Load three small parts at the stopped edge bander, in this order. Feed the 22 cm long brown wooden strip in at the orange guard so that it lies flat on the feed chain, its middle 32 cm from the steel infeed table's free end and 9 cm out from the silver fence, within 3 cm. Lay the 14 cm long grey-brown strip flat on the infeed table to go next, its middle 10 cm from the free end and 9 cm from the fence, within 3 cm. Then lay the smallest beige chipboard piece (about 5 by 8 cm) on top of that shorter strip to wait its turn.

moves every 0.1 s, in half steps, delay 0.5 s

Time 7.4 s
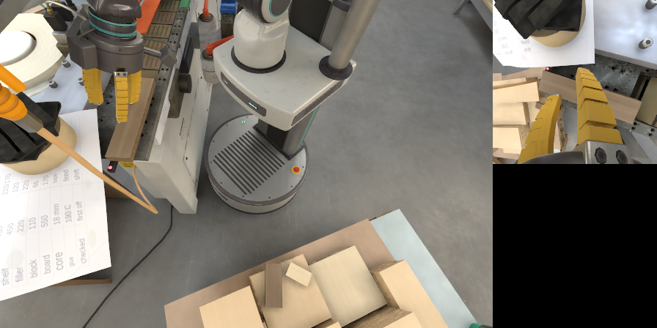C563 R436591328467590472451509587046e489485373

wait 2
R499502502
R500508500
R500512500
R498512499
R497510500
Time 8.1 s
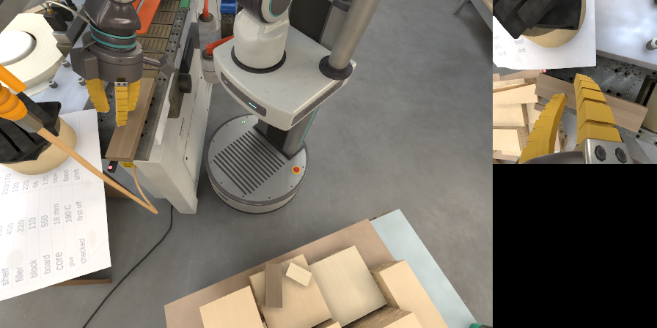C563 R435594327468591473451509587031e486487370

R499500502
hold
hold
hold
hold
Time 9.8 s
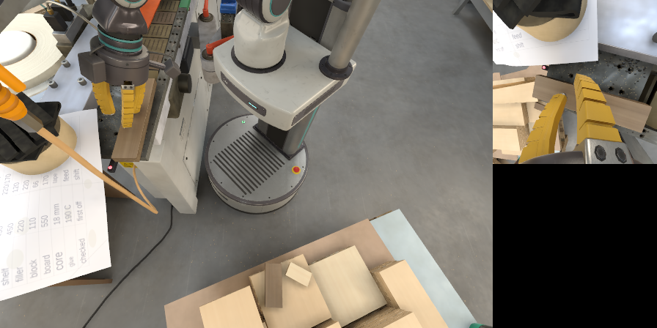C563 R437596327468590472451509587031e486487370

R499486502
hold
hold
R498500499500500500540
R498500499500500500540
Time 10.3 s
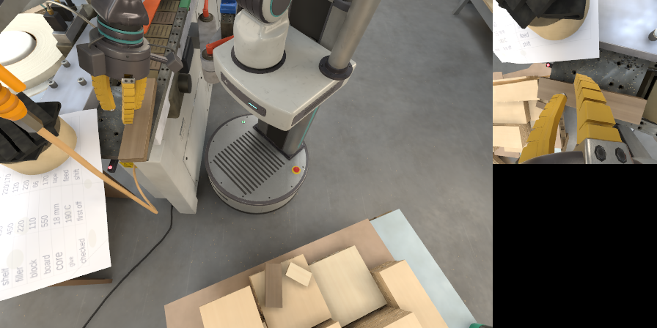C563 R439591327468590472451510586031e490485373

R499500502500500500540
R499500502500500500540
R497500500500500500540
R498500499500500500540
R500500500500500500540
R499500502500500500533
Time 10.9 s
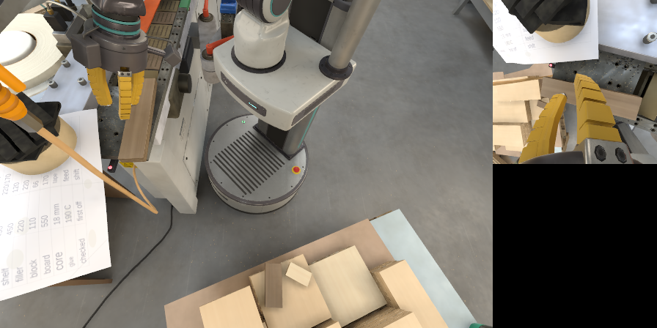C563 R439589327468590472451510586034e491485374

hold
hold
hold
hold
R502500501
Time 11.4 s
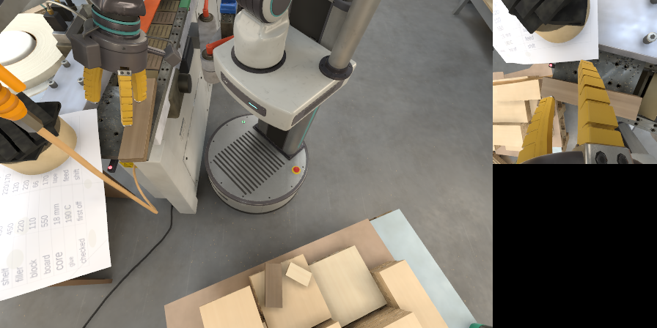C563 R439589327468590472451510586076e491484374

R517490511
R532476521497502500500
R538472526
R537474524498502499500
R531478519498500499500
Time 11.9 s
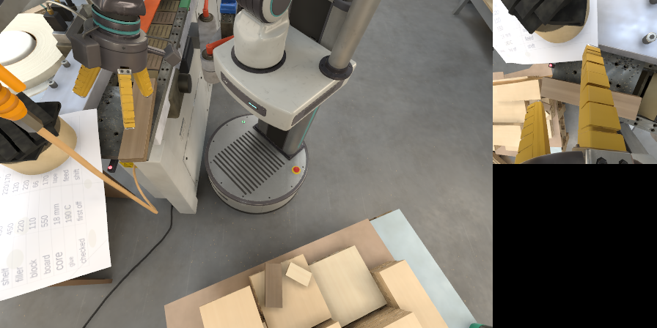C563 R439589327468590472451510586101e491484374

R523482516
R514490508
hold
hold
R497502500
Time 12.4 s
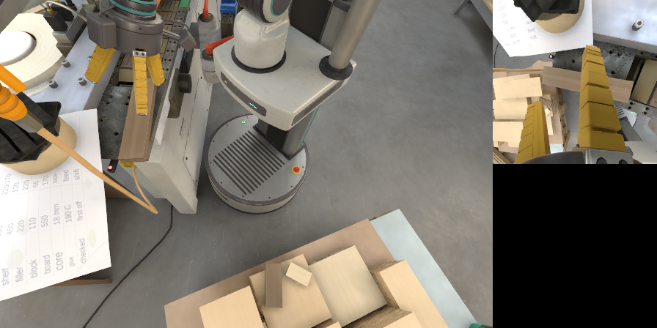C563 R447584332468590470452511587101e500482382

R497504498
R494512488505498494500
R490524474513494487500
R487536464519490482500
R487544462521490481500
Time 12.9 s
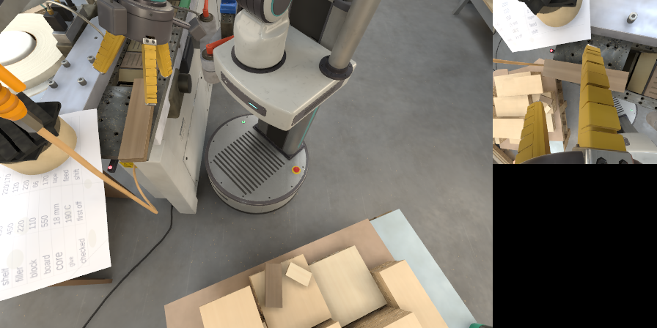C563 R450581334468590470451512587101e505481386

R489546466521490481500
R491546473519492482500
R493546479517494485500
R496546486513496487500
R498540493509498492500
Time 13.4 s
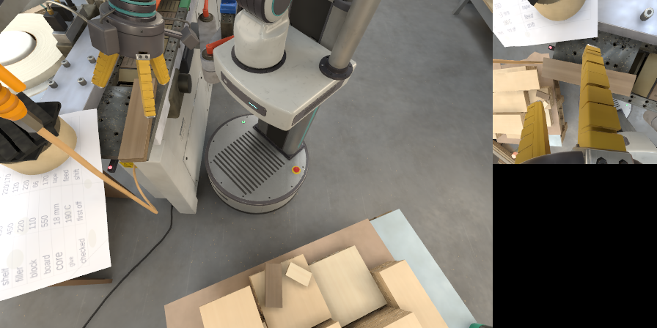C563 R449586330476594477449508586101e497483378

R498532499504500495500
R500516500501500498500
hold
R499500502
hold
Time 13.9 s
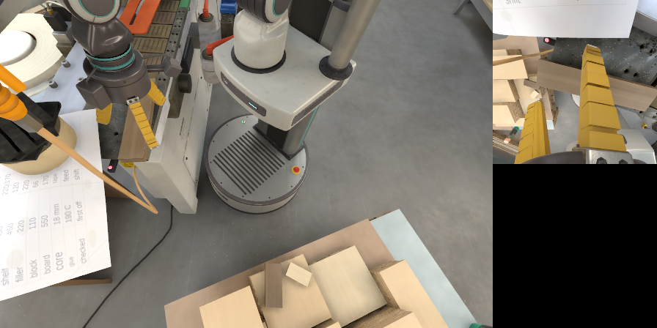C563 R446598323493599492444502583101e483491362

R499500502500500500460
R499500502500500500460
R499498502500500500460
hold
R498500499500500500460
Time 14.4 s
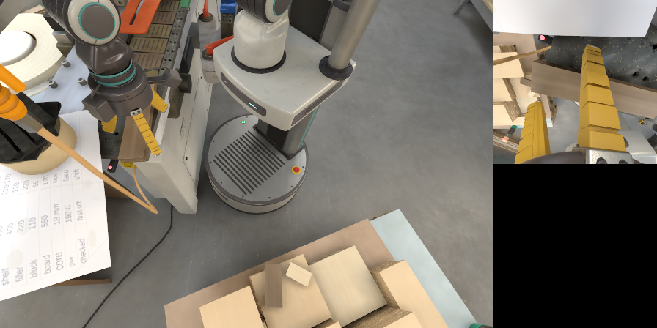C563 R447603322495600495444502583101e480493359

R498500499500500500460
hold
hold
hold
hold
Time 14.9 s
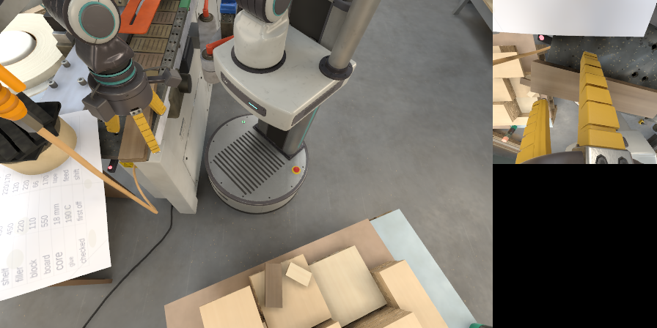C563 R447603322495600495444502583086e480493359

R499500504
R501494521499500502500
R501486534
R500488528499500502500
R498494512
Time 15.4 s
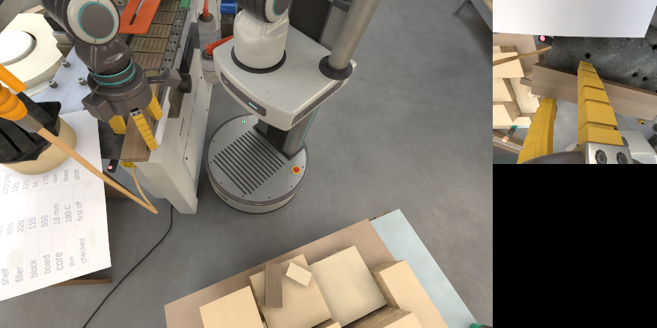C563 R446602322495600495444502583068e480493359

hold
hold
R494498536500502500500
R491498575502504501500
R488496598500506503500
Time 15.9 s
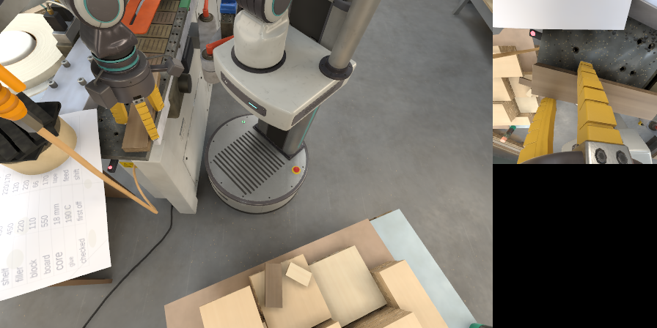C563 R447601327494600494444502583068e482491363

R483498604502508501500
R481500610503508500500
R481500610504506498500
R485500603503506500500
R489500594503506500500
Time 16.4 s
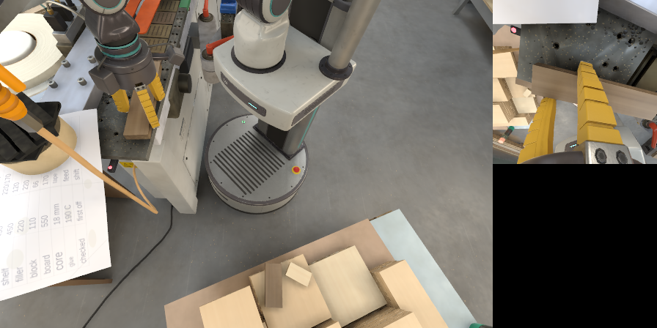C563 R446600337493600494446501584068e482489367

R493502579504506498500
R496504566
R499508550502502497500
R499510537502502497500
R498508522
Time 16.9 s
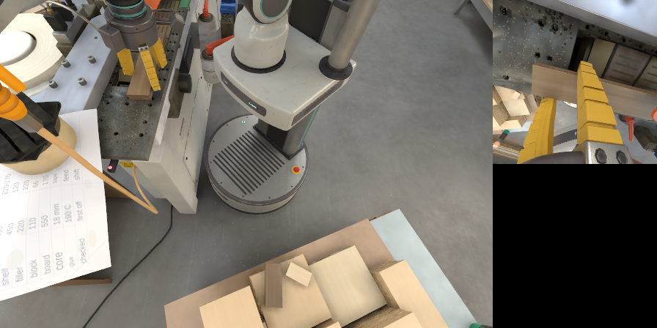C563 R442600364492600497451499587068e483486379

hold
hold
hold
hold
hold
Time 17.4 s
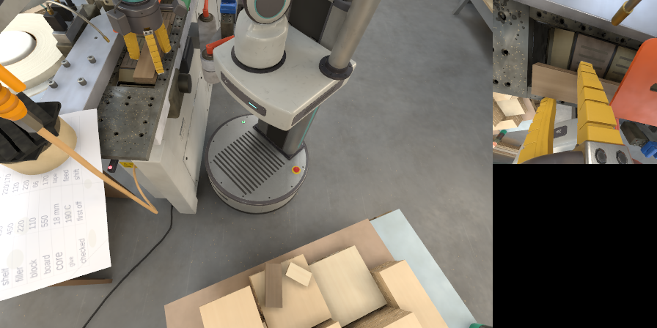C563 R442602378494600499453498588068e482486385

hold
R500498497
hold
R500500500
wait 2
R499500502500500500522
hold
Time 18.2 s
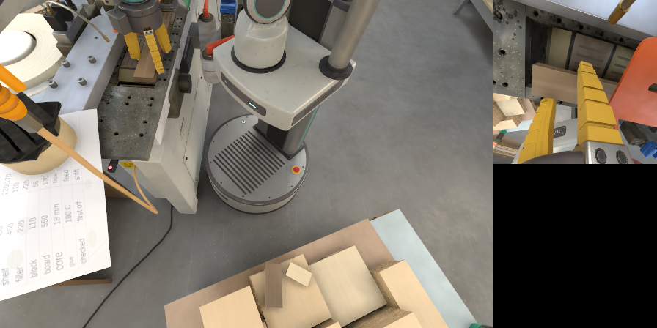C563 R442602378494600499453498588068e481486385

hold
hold
hold
hold
hold
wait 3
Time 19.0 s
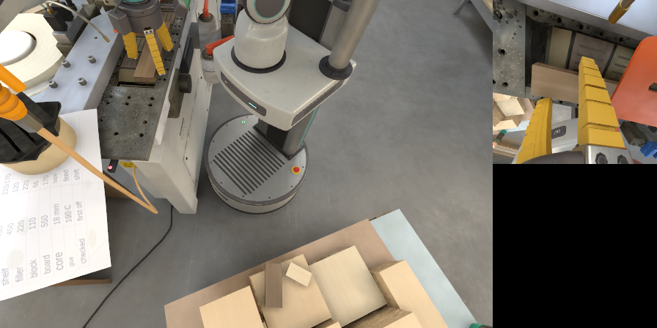C563 R442602378494600499453498588084e481486385

R499470492498500509512
R502440481495498519500
R511424460493494525500
R516422441490490525500
R524430425489484520500
R530440414488480516500
R535454405487474513500
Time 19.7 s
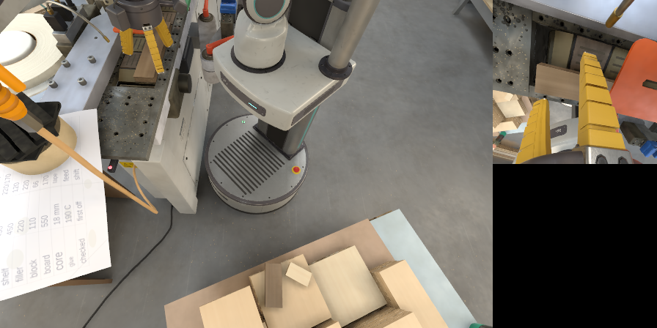C563 R442598377489599498453497588089e484485386

R541470397488470508500
R548488395491468505500
R552502393492466504500
R557516397493464502500
R558524398493462502500
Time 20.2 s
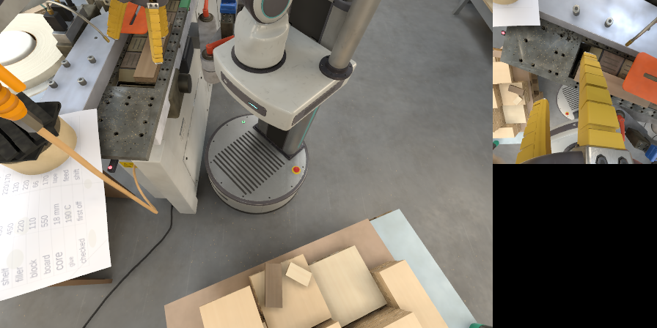C563 R448579360471595486443495582089e511481391

R560532405495462503500
R561536410496462502500
R562538416498462503500
R562538419498462503500
R561540426498462506500
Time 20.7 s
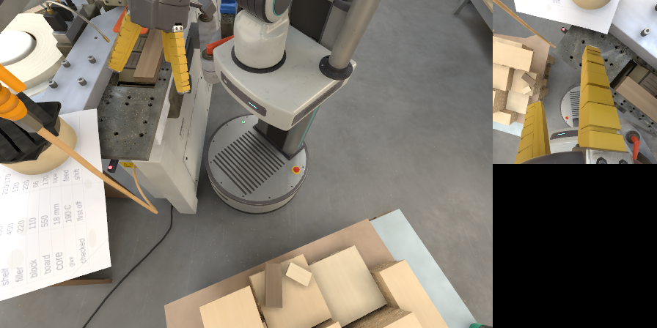C563 R460578335473592470421497561101e511481392

R562540432498462506500
R561540436499462507500
R559538439499462507500
R559538442498462509500
R560538448498462509500
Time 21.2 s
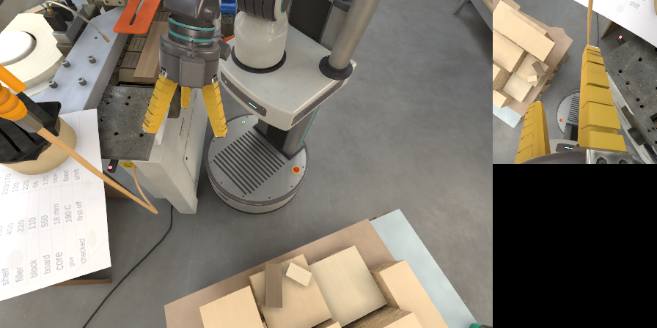C563 R475587313482590460405494531101e504482378

R558538449498464509500
R559538452498464509500
R559536452497464510500
R557536454497464510500
R556536452497464510500
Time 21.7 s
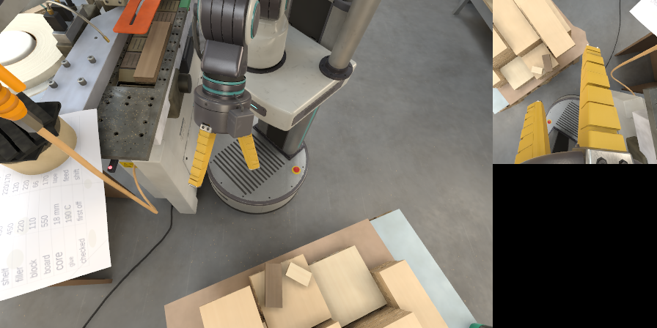C563 R490597297490589455401487496101e503486361

R557536451498464512500
R558536449498466512500
R558536449498466512500
R557538448498466512500
R558538446498466512500
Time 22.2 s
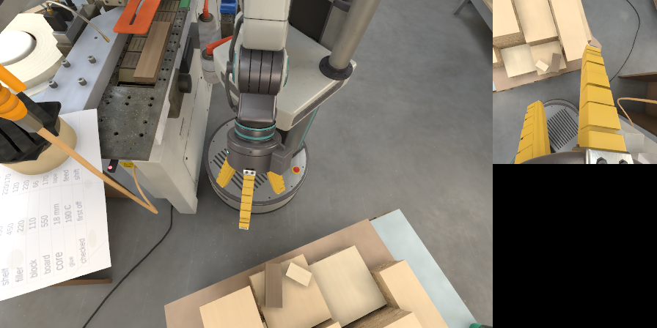C563 R505608284497587451409477464101e507494345

R556538445501468511500
R554536445501470511500
R545534449500474510500
R536528457501478508500
R521514476
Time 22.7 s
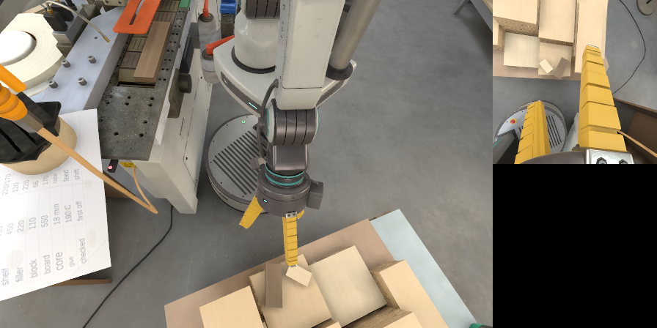C563 R520618270504587451429468437101e514505332

R506502492499496502500
R499498502
hold
hold
hold
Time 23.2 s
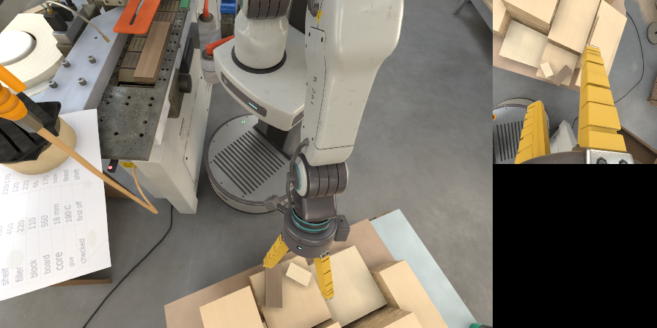C563 R532627256508588454450464422101e521517322

R497502500
R497506500e500508500
R497514500e500516500
R497522500e500524500
R499530502e500532500
R499538502e500540500
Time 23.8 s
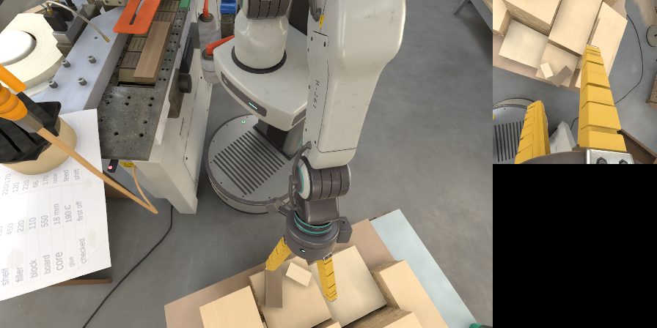C563 R533627256508588453450463422101e521518321

R499544502e501546498
R497550500e501550496
R497552500e501550496
R497546500e500546497
R497540500e500542500
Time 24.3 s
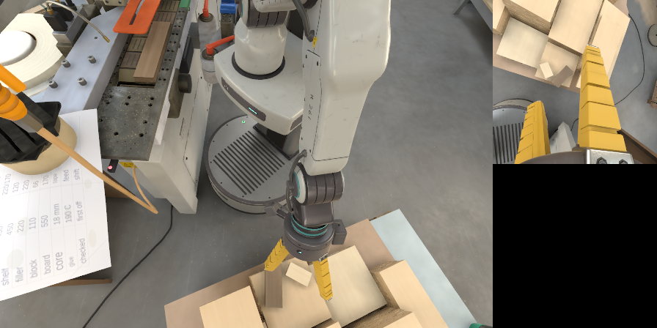C563 R533633256508588453450463422101e521523321

R499542502e500544500
R499544502e500546500
R499544502e500546500
R497542500e500544500
R497542500e501544498
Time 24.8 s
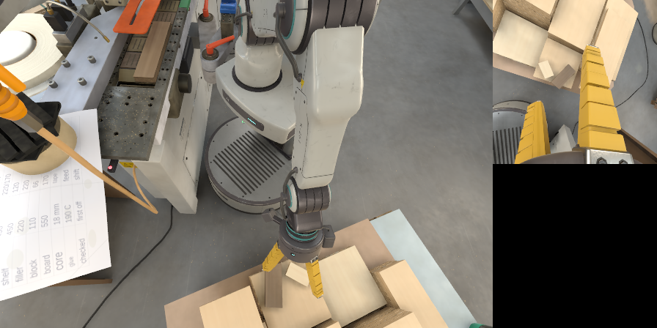C563 R533646256508588453450463422101e522536321

R497540500e501542498
R499540502e500542500
R499542502e500544500
R499540502e500544500
R498540499e500544500
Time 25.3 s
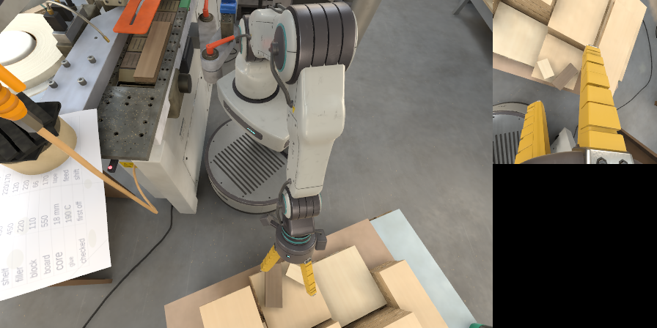C563 R533658256508588453450463422101e522548321

R498542499e501546498
R499546502e500546497
R499542502e500542500
R499540502e500542500
R497538500e500542500
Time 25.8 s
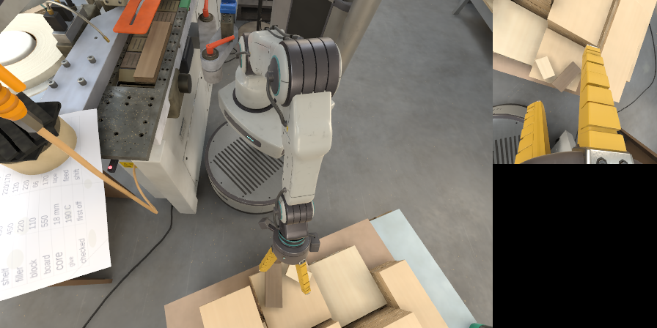C563 R533670256508588453450463422101e522559321

R497540500e500542500
R497542500e500544500
R499542502e500544500
R499542502e500544500
R500544500e501544498
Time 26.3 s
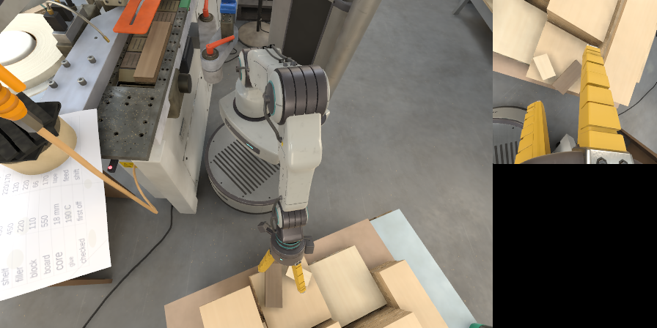C563 R533681256508588453450463422101e522571321

R498542499e501542498
R497538500e500540500
R499534502e500538503
R499528502e499534507
R500518500e499524504
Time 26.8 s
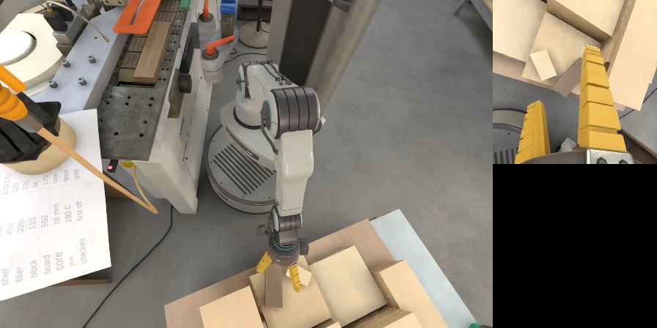C563 R533693256508588453450463422101e522582321

R497510500e500514500
hold
hold
hold
R502518491510502500500
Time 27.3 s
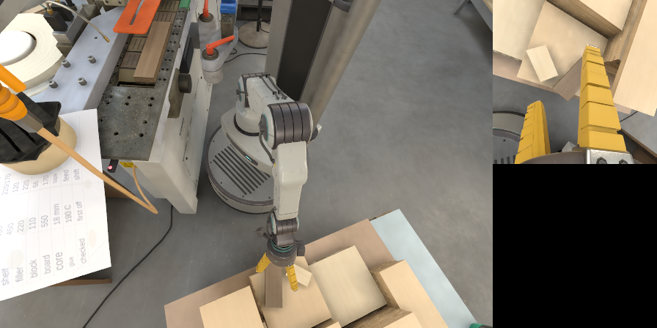C563 R533703256508588453450463422101e522593321

R502536481522504502500
R503550477530504504500
R503554477535504505500
R502558478535504505500
R502558481530504504500
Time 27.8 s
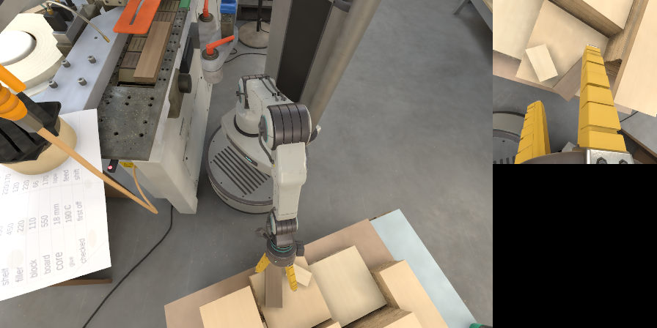C563 R533704256508589454450464421101e521594321

R501556486526502503500
R500554490520502503500
R499546494514502501500
R500536497507500501500
R500520500
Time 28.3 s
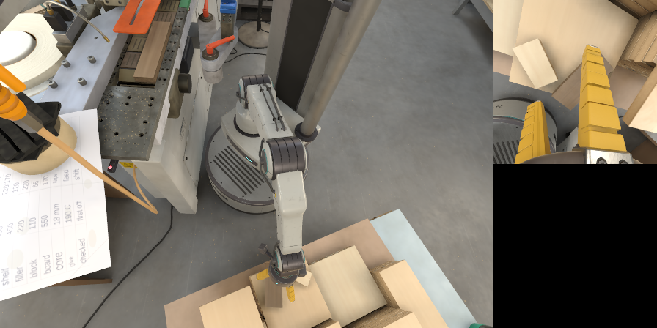C563 R534718250503598482448486416101e523612312

hold
hold
R500498500500500500500
hold
hold
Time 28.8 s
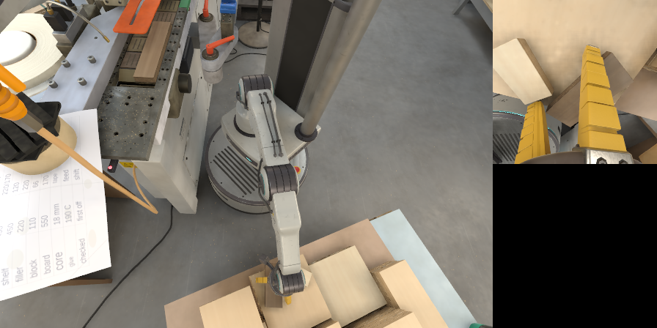C563 R534730248500600497447497415101e524635307

R499500502500500500462
hold
hold
hold
hold
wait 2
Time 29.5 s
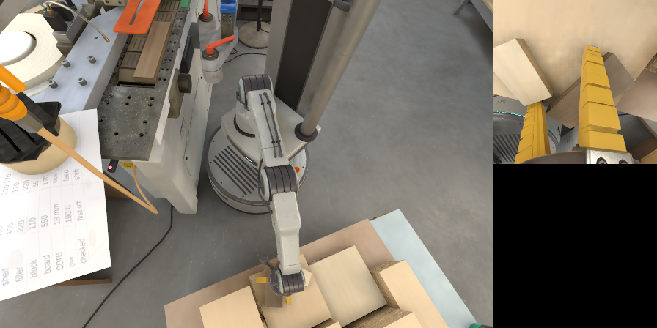C563 R534730248500600496447497415101e524636307

hold
hold
hold
R498498499498500499500
R499476502491500498500
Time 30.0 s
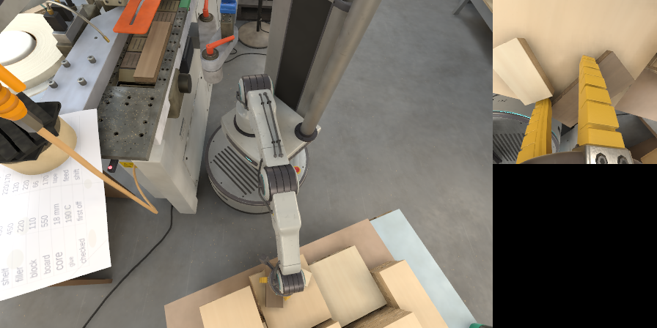C563 R534730248500600497447497415082e524636307

R498450506484500498500
R497440510475500496500
R496448512473500496500
R497458513474500494500
R497468510478500495500
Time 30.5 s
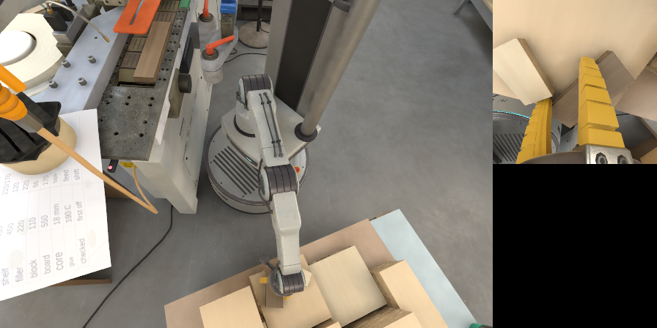C563 R534730248501600496447497415081e524636307

R497482508487500497500
R498492503
hold
hold
R486468517494500501500
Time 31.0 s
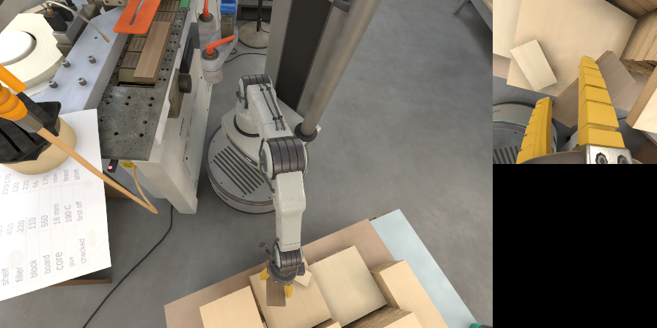C563 R534717251504596473447480418081e523612312

R473434534488500498500
R465412547487500500500
R463410550489500501500
R461406549489500501500
R460408550490502503500
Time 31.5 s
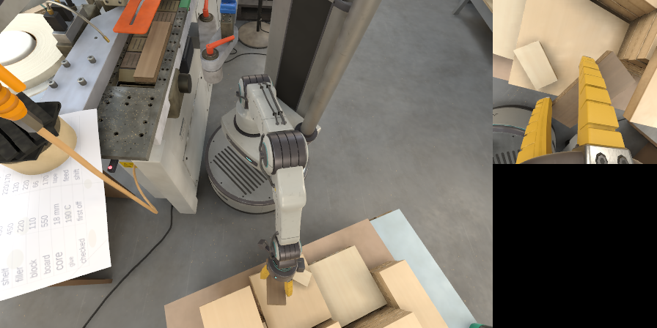C563 R533715252505595470446477419081e523608314

R459408552492502501500
R459408552493502502500
R457408550495500503500
R457410550496500505500
R456410552496502505500
